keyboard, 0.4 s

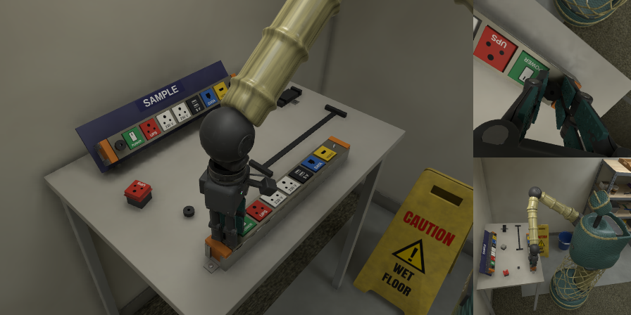R -7 597 481, 1 100 0, -39 0 -92, 22. Base. Camera 1523, 1 65 76, 100 -2 0

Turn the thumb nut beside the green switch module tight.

> e22 x6
